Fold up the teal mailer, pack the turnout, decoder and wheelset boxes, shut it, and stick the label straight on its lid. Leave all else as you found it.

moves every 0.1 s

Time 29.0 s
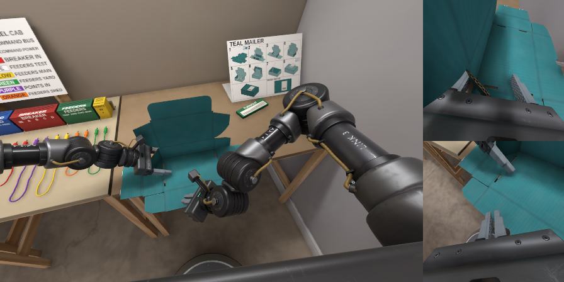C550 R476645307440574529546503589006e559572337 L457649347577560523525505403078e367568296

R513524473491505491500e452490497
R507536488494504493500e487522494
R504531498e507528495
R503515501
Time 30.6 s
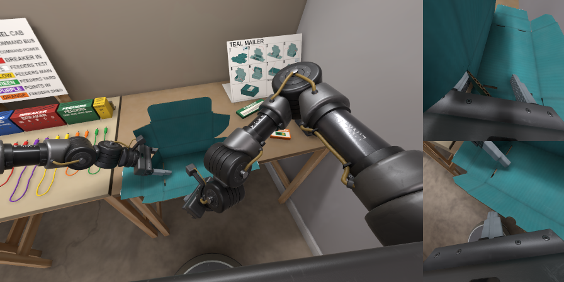C550 R478643307449582524552507585000e549559338 L457650347577560523525505403078e367568297

R496482533
R496488535
R495494536500501500500e520493502
R494500536e516498501
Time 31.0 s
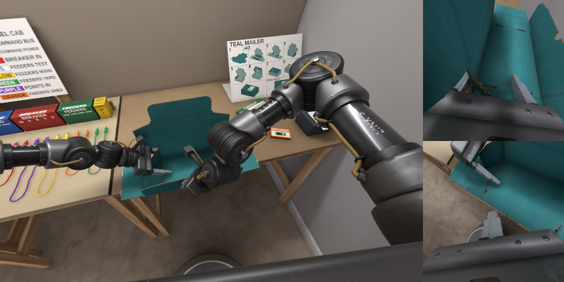C550 R476637320449582524552507585000e557554339 L457650347577560523525505403078e367568296

R494507536e514505500
R495511532
R497509522
hold
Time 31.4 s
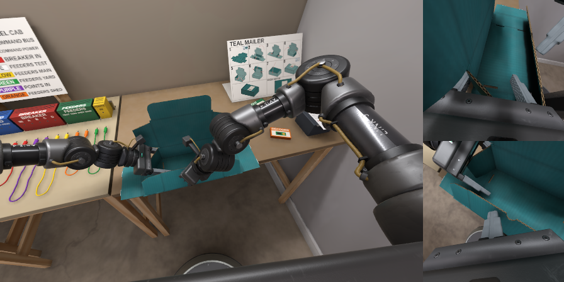C550 R474640329449582524552507585000e561556339 L457649346577560523525505403078e367568296

R500501505
hold
hold
R505495490501499500500
R510490478501498500510
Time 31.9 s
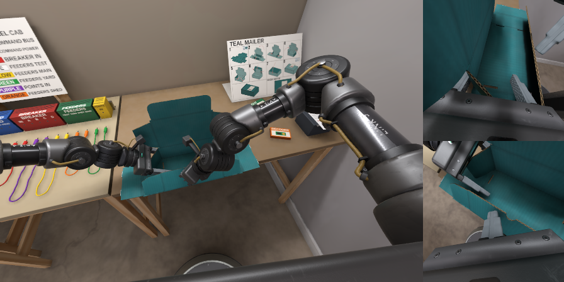C550 R474639328448582525552507585000e562556339 L457649346577560523525505403078e367568296

R515488471500498500506
R518488475500500500511
R522483484
R526480495500499500517
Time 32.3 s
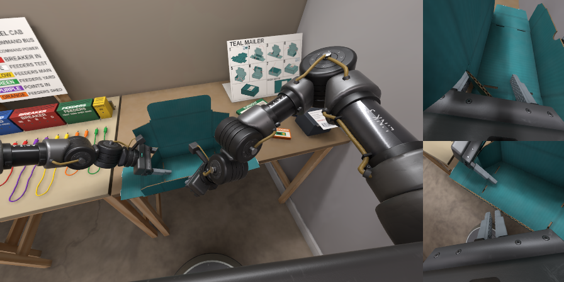C550 R481633318448582524551506586011e563551339 L457649347577560523525505403078e367568296

R528485508500493501500
R529493516501486503508e574509493
R530498521502482504500e581517486
R530498523502481504509
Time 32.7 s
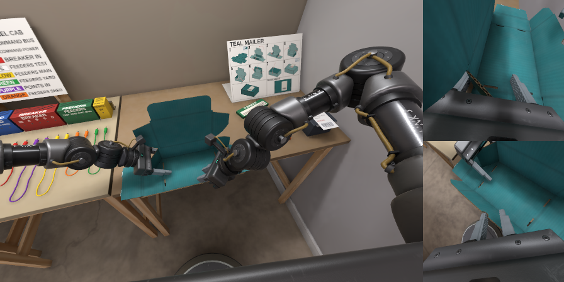C550 R491630322444580519540506591027e586551337 L457649346577560523525505403078e368568296

R529498522502481504500
R528498522502481505508
R528499521502481505500
R529499521502481504508
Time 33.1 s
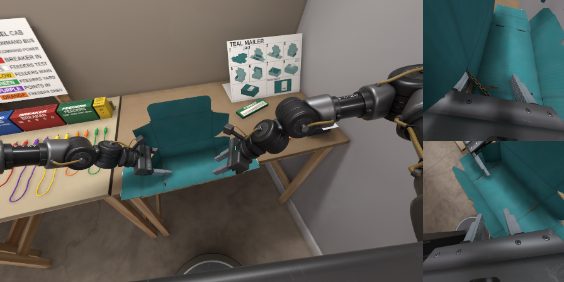C550 R504629331435576504512505599044e608555328 L457650346577560523525505403078e367568296

R529498521502481504500
R528498521502481504508
R526499520502481504500
R523501520502483503500
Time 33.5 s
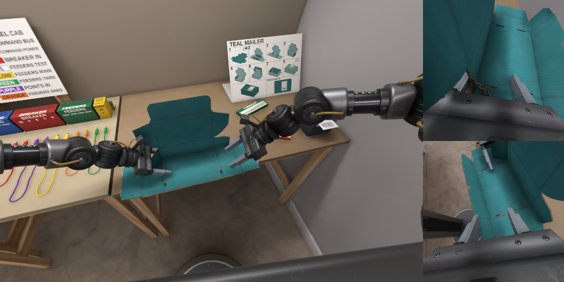C550 R515628339432572489485502599060e616554323 L457650346577560523525505403078e367568296

R523507527501488502500e498497502
R524513537e494499504
R523519544e489504507
R518522546500500500500e483509509
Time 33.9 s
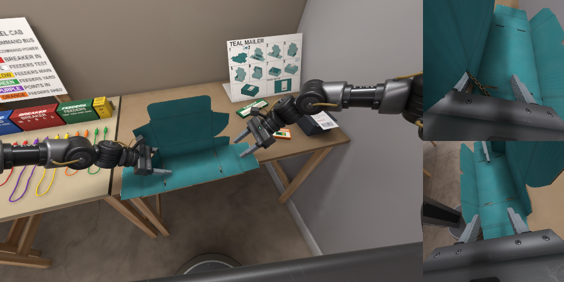C550 R525632352432571482475500597060e614553324 L457649346577560523525505403078e367568296

R507524547e472512515
R493524544
R473520530
R460515510
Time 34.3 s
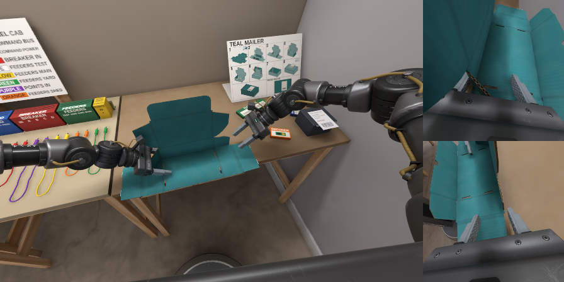C550 R523641368432571481474501597060e602559331 L457649346577560523525505403078e367568296

R468508488
R486503472
R495501465
R490500464
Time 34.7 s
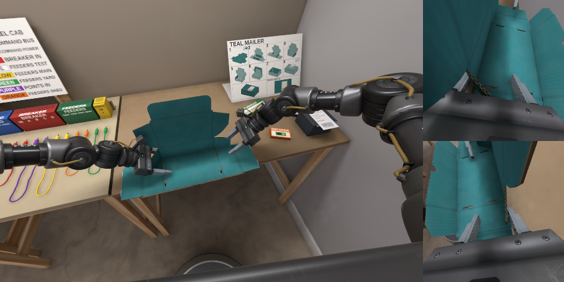C550 R515643360432571482475500597060e602561331 L457650346577560523525505403078e367568296

R480502469
R472502476
R466503482
R469501489500500500517
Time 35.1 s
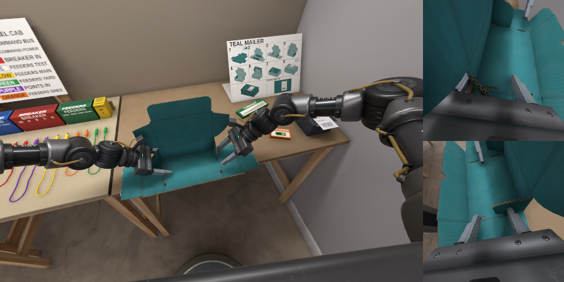C550 R506643350432571482475500597060e601563331 L457650346577560523525505403078e368568296

R497493497
R528483503500500500537
R549476502
R551475492499499501535e543478479
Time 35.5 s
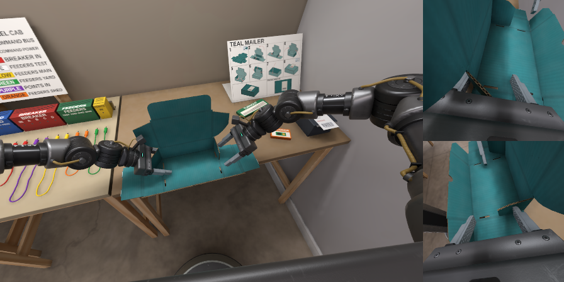C550 R512638349432571483475500597089e607559328 L457650346577560523525505403078e368568296

R543480480e540481478
R533489472
R515512472
R501532478
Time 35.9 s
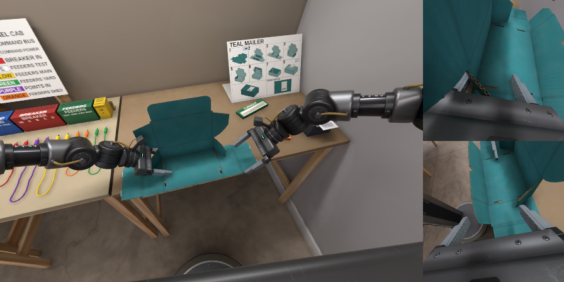C550 R525634340432571482475500597110e620556320 L457650347577560523525505403078e368568297

R495530487
R497514496
hold
hold
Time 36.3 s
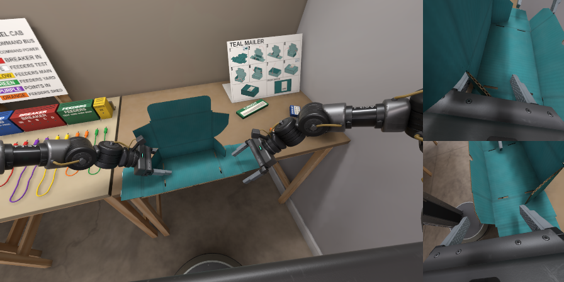C550 R524642336432571481474500597110e620561320 L457650346577560523525505403078e368568296

R495500512
R489501525500500500487
R485501532
R484501529500500499470
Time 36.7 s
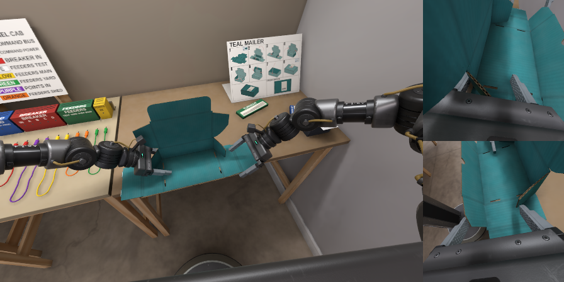C550 R521642343432570481474501597104e614561324 L457650346577560523525505403078e368568296

R479501522
R473501515501501500479
R469502506
R467502501
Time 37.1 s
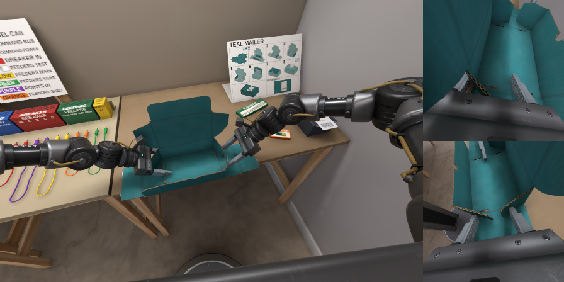C550 R512642349432571482474500597068e605562329 L457650346577560523525505403078e368568296

R467502497
R467502497500500500515
R469503499
R472504500e476503509
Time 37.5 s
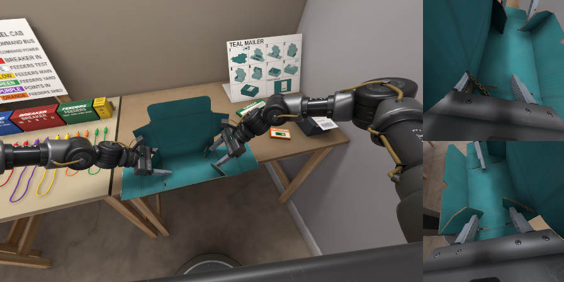C550 R501642348432571482474500597069e596565333 L457650346577560523525505403078e367568296

R482504501
R492502501
hold
hold
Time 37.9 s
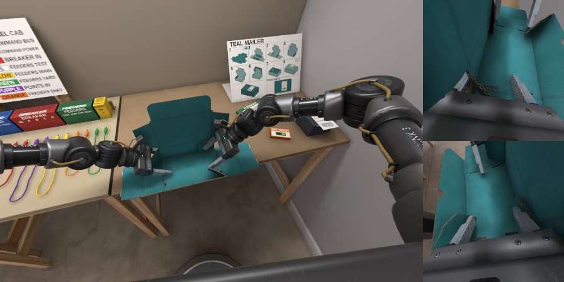C550 R495643348432571482474500597083e592564334 L457650346577560523525505403078e367568296

hold
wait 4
R500501502
hold
hold
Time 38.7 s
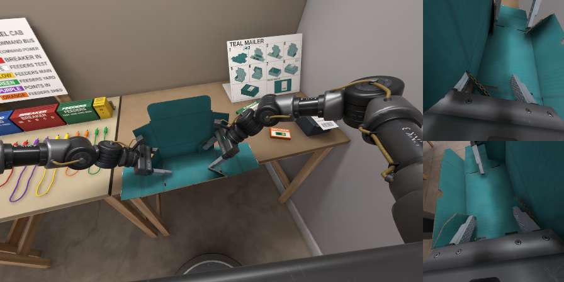C550 R495643349432571482474500597083e592564334 L457650346577560523525505403078e368568296

R499501501
hold
hold
R506498500500500500490
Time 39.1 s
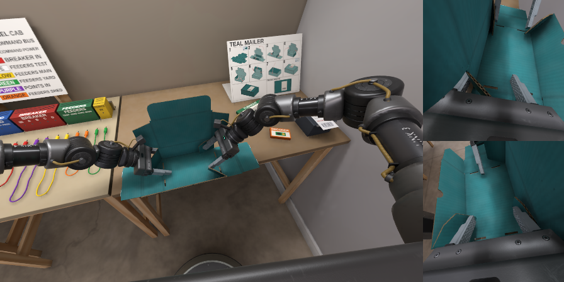C550 R495643349432571482474500597083e592564334 L457650346577560523525505403078e367568296

R512494500500500500490
R516492500500500500490
R517491500499501500471
R523489500495506499500
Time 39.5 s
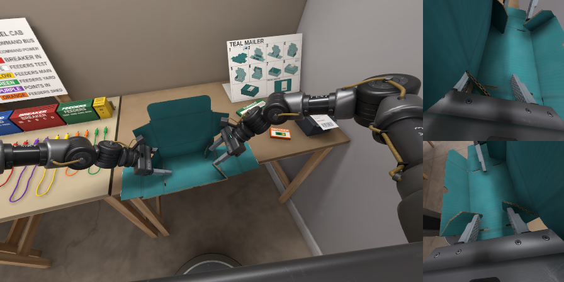C550 R500640348432571482475500597059e597562332 L457650346577560523525505403078e367568296

R529487501492512497474
R534486501489515497500
R536487501488516497489
R538489501488516497500
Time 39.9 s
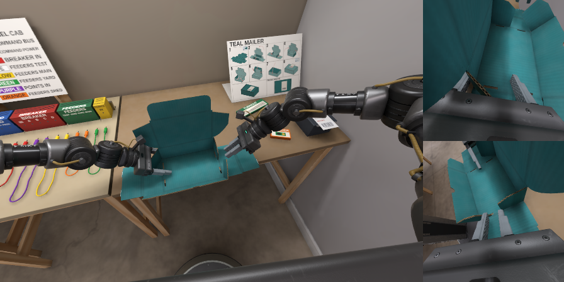C550 R515634348431571486496516599022e610559327 L457650346577560523525505403078e367568296

R537492501489516497500
R530496501489516498500
R522500501489516499495
R516502501489517499500
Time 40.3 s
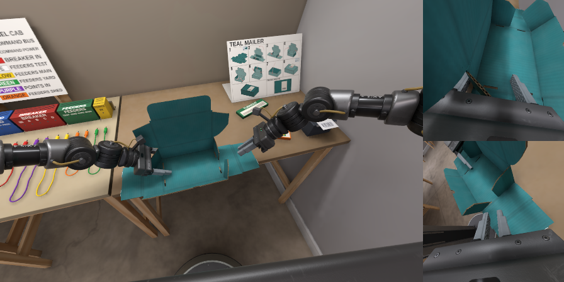C550 R525633348431571490515528595017e620558320 L457650346577560523525505403078e367568296

R514503501490517500500
R515504501490517500500
R518506501489516500495
R518506502489516500500e514501487
